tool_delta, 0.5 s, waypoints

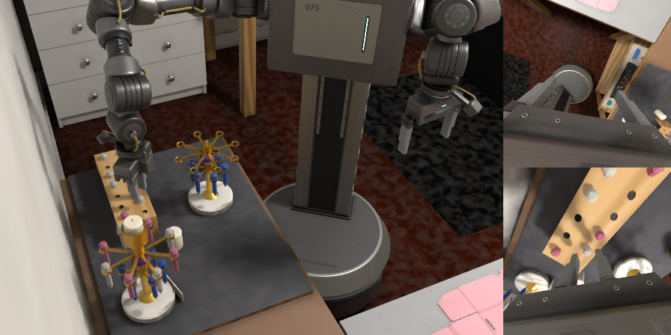R -283 994 1017, 0 100 0, 30 0 95, 30. L 381 804 981, 0 100 0, -88 0 -47, 110. Base. Camera 1116, 0 67 74, 100 0 0

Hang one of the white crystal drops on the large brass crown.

R499500523 L500500500 B500500500
